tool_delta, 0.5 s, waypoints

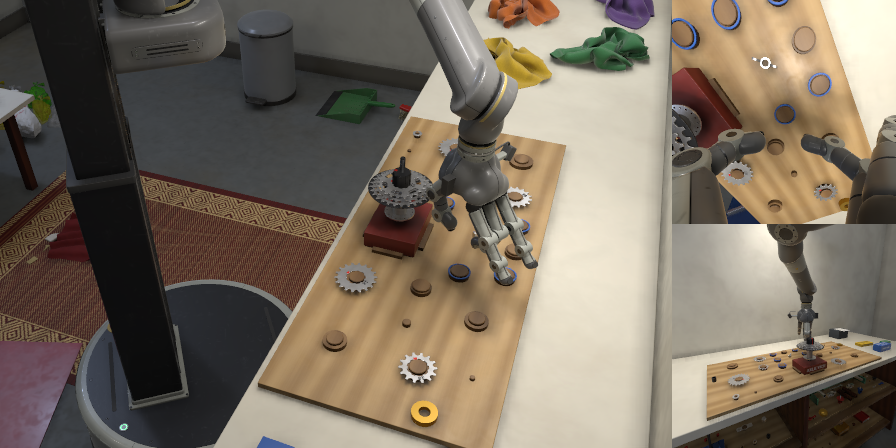R 218 819 958, 0 100 0, 61 0 -79, 41, tips 0 -34 158, 30 123 159, 0 30 160, -30 123 159. Base. Camera 924, 0 64 77, 100 1 0

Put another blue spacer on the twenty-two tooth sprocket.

R500503584500500498499t500500500i500502498m500500500r500503497 B500500500
